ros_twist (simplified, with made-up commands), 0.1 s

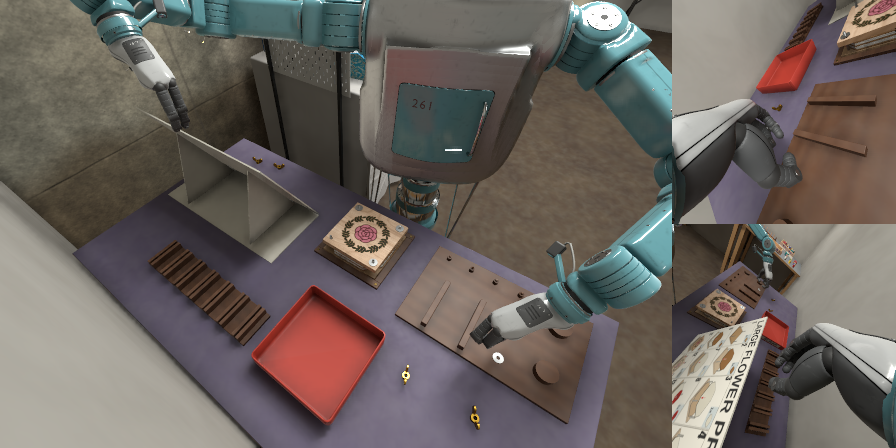R 380 -491 324, 0 0 -100, 61 79 0, 19, tips 15 30 124, 21 64 126, 4 64 125. L 548 156 54, -2 -4 -100, -52 85 -3, 17, tips 17 -25 106, 17 -69 108, 7 -43 74. Base. Camera 830 -54 656, -61 -18 -77, -25 97 -3

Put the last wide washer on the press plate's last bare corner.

right_twist: {linear: {x: 0.000, y: 0.000, z: 0.000}, angular: {x: 0.00, y: 0.00, z: 0.00}}
right_gripper: {position: 0.019}
right_thumb: {thumb_x: 0.000, thumb_y: 0.000, thumb_z: 0.000}
right_index: {index_x: 0.000, index_y: 0.000, index_z: 0.000}
right_middle: {middle_x: 0.000, middle_y: 0.000, middle_z: 0.000}
left_twist: {linear: {x: 0.047, y: 0.054, z: -0.111}, angular: {x: 0.07, y: -0.01, z: 0.26}}
left_gripper: {position: 0.017}
left_thumb: {thumb_x: 0.000, thumb_y: 0.000, thumb_z: 0.000}
left_index: {index_x: 0.000, index_y: 0.000, index_z: 0.000}
left_middle: {middle_x: 0.000, middle_y: 0.000, middle_z: 0.000}
cmd_vel: {linear: {x: 0.000, y: 0.000}, angular: {z: 0.00}}
